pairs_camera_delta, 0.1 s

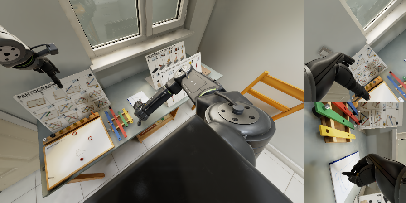R -79 49 763, 35 8 93, -83 -44 35, 7, tips 15 30 104, 18 51 105, 4 47 104, -8 28 88, -14 28 74. L -362 -90 389, 0 57 82, 59 66 -46, 81, tips 13 10 103, 18 -89 104, 3 -90 105, -11 -90 102, -24 -88 86. Base. Head -36 55. Camera 712, 0 -57 -82

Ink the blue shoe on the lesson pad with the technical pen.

R: position x=-3 y=+3 z=-1 rotation rx=-0.1 ry=-0.2 rz=+0.0 grip=-7 thumb thumb_x=-2 thumb_y=+9 thumb_z=-3 index index_x=-1 index_y=-6 index_z=-2 middle middle_x=+0 middle_y=-3 middle_z=-1 ring ring_x=+0 ring_y=-2 ring_z=-2 little little_x=+1 little_y=+0 little_z=-1 | L: position x=+0 y=+0 z=+0
